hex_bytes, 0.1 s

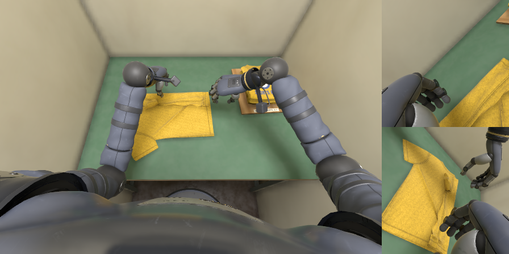R 124 543 389, 1 98 21, -99 -2 13, 34, tips 15 22 124, 21 71 125, 4 71 125, -13 72 122, -27 74 109. L -111 543 446, 1 100 5, -18 5 -98, 40, tips 15 -19 124, 21 -74 125, 4 -74 125, -12 -75 122, -27 -77 109. Base. Head 7 63. Camera 1486, 0 89 45, 100 0 0

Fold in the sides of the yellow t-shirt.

800800800800800800A5D80080080080080080080080080080080080080080080080080080080080080094B800800800800800800800800800800800800800800800800800800800800
